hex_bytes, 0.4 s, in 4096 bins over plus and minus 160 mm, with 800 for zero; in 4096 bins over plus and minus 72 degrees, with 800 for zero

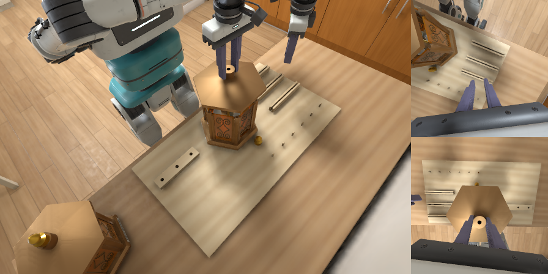R 28 478 515, 0 100 0, -80 0 -60, 35. L 249 568 665, 0 100 0, 27 0 96, 26. Base. Camera 781, -7 85 52, 100 8 0

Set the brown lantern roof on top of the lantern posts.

8027FEA4F800800800FFB800800800800800800CBC800800800
